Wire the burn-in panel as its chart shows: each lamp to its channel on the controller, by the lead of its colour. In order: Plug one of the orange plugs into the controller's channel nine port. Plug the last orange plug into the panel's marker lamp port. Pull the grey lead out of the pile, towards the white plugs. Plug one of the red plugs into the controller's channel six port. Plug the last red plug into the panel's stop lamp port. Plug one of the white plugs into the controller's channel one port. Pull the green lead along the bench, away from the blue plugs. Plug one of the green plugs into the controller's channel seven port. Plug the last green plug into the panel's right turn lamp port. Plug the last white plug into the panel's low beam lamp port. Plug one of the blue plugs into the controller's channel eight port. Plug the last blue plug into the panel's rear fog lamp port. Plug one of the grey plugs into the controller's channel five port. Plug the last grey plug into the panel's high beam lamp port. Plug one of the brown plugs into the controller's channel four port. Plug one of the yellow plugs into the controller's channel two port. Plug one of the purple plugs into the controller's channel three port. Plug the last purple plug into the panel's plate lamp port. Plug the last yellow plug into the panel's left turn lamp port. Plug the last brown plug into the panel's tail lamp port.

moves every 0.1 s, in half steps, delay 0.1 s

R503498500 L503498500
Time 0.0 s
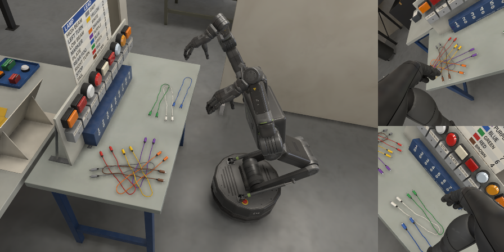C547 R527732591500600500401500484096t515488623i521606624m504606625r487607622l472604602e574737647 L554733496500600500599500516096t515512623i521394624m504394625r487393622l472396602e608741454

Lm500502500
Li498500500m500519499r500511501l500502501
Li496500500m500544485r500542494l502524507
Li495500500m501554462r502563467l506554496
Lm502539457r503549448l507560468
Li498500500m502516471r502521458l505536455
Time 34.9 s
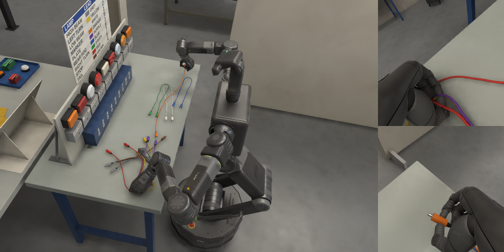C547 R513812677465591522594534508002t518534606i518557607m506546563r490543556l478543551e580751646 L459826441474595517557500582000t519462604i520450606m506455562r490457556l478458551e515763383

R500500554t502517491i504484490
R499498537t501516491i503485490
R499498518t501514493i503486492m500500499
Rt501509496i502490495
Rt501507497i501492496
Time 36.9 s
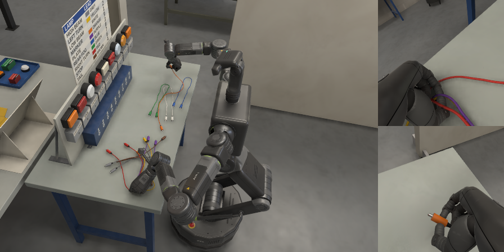C547 R488810666460590514584530546002t518534606i518557608m506546562r490543556l478543551e563750645 L459826441474595517557500583000t519462604i520450605m506455562r490457556l478458551e515763383

R417490428511446501500
R418490430510446502500
R415492430511446504500
R415494432509448505500e452492485
R412500435509450505500
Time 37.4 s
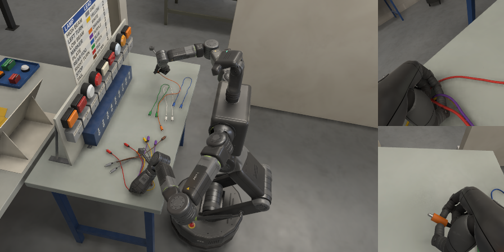C547 R466808648454589502552525582002t518534606i518557608m506546562r490543556l478543551e551750643 L459826441474595517557500583000t519462604i520450605m506455562r490457556l478458551e515763383

R411504443508454507500t500510495i502489494m500500501
R415518455507458505500t501512494i503488492
R425528473505466503500t501514493i503486491
R442530488503480503500t502516491i504484489
R460526498501492502500t502517490i504483489
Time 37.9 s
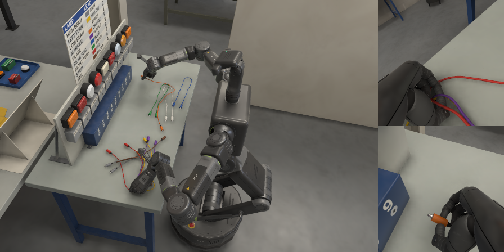C547 R444813637453588490519521596002t518535606i519557607m506545563r490543556l478543551e538751638 L459826441474595517557500582000t519462604i520450605m506455562r490457556l478458551e515763383

R481514502t503518489i504482488
Rt502516491i503484489
R500498500t502512494i503488492m500500499
Rt501507497i501492495r500501499
hold
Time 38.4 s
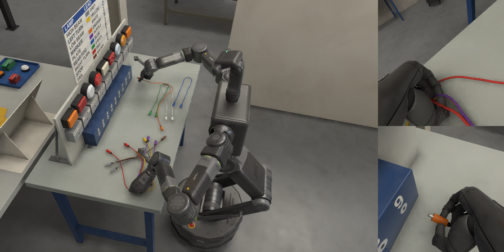C547 R441815637453587490517521596002t518535605i518557607m506546562r490543556l478543551e534753635 L459826441474595517557500582000t519462604i520450605m506455562r490457556l478458551e515763383

hold
Rr500499500
R501498502
hold
hold
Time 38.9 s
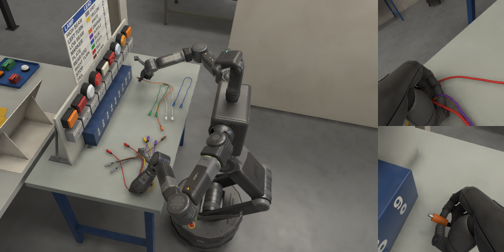C547 R441815637453587490517521596002t518534606i518558607m506545562r490543555l478543550e534753636 L459826441474595517557500582000t519462604i520450605m506455562r490457556l478458551e515763383

hold
R488500497500500497500
R473502498499498493500
R460504498498498491500
R458504498498498491500
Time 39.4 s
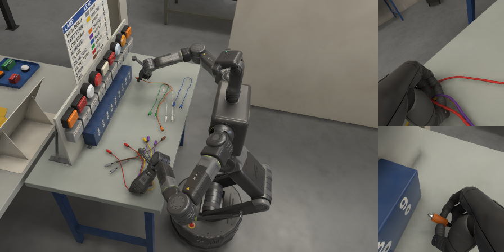C547 R438816638455589489517521596002t518534606i518558607m506545562r490543555l478543550e531753634 L459826441474595517557500583000t519462604i520450605m506455562r490457556l478458551e515763383

R463504499499498493500
R473500501
R481498502
R486498501
R488498502
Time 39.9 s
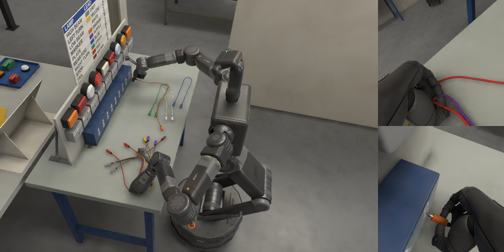C547 R430817638459590488517521596002t518534606i518558607m506545562r490543555l478543550e523754628 L459826441474595517557500582000t519462604i520450605m506455562r490457556l478458551e515763383

R490498500
hold
Rt501509495i502489494m500500501
Rt502511494i503487493
Rt502513493i503486492
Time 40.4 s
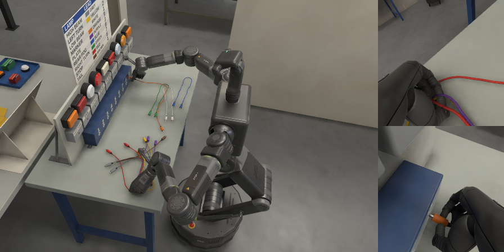C547 R429817638459590488517521596002t517535605i518558607m506545562r490543555l478543550e521754627 L459826441474595517557500582000t519462604i520450605m506455562r490457556l478458551e515763383

Rt502515492i503484490
Rt503517491i504483489
Rt503518490i504482488
hold
hold
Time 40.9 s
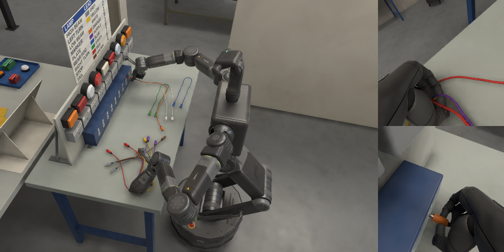C547 R429817638459590488517521596001t518535605i519557607m506545563r490543555l478543550e521754627 L459826441474595517557500582000t519462604i520450605m506455562r490457556l478458551e515763383

hold
R496494498t503519488i505480486
R497490500t503521487i505479485
R494488499
R492488499
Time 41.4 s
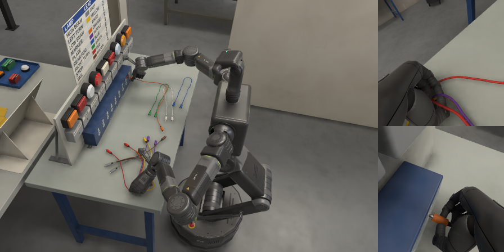C547 R429817639459590488517521596001t517536605i519557607m506545563r490543555l478543550e521754627 L459826441474595517557500583000t519462604i520450605m506455562r490457556l478458551e515763383

R489492499500502500500
R486492498500506500500
R482494497500506500500
R481492495500504500500
R479492496500504500500
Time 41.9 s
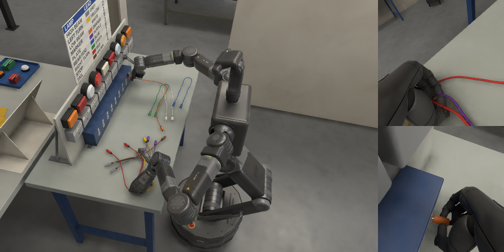C547 R428816639460591489521521595000t514536604i518558607m506545563r490543555l478543550e519754625 L459826441474595517557500582000t519462604i520450606m506455562r490457556l478458551e515763383

R476492496
R478492495501502502500
hold
hold
R489492493500504500500
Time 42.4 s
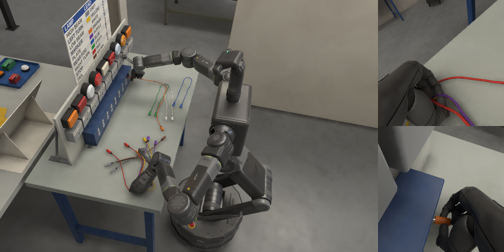C547 R427816640460591491525520595000t512537603i518558607m506545563r490543555l478543550e517754623 L459826441474595517557500582000t519462604i520450606m506455562r490457556l478458551e515763383

R495492491499512498500
R497490487499522496500
R496490483498530494500t507521487i505477484
R490490488499522496500
R484492493
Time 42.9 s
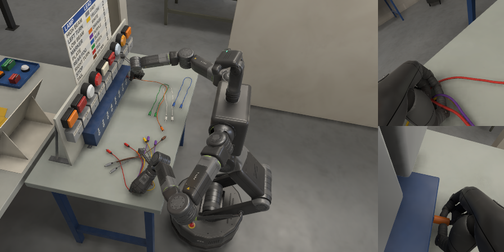C547 R427816638461592497541520589000t514537604i518558608m506545563r490543555l478543550e514754620 L459826441474595517556500583000t519462604i520450605m506455562r490457556l478458551e515763383

R479492496
R476492496
R478490498
R483488495
Ri505476483
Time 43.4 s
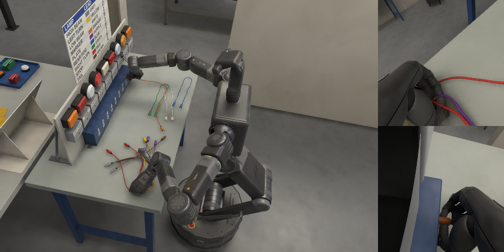C547 R426816639462593498543520588000t512538604i519558608m506545563r490543555l478543550e511755616 L459826441474595517556500583000t519462604i520450606m506455562r490457556l478458551e515763383

hold
Rt509521486i506475482
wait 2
R489488493t508519488i505478484m500499501r500500501l501499501
R491488492t507509496i503488492m500499505r500500503l501498503
R492488493t506496501i500502498m500500507r500498508l501499505
Rt505490503i498507499m500499509r500498506l500498505
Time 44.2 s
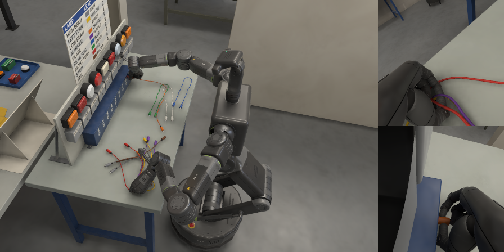C547 R426815639462592498543520588000t513537604i522559609m506544566r490543558l479541553e511754616 L459826441474595517556500583000t519462604i520450606m506455562r490457556l478458551e515763383

R492490493t504489504i496507499m500499507l500499503
R499492493t502491503i498505500r500500502
R511482494t503494501i498502500r500500502l500500502
R525470493t503496499i499500500
R548456492500494500500i500499500r500500502
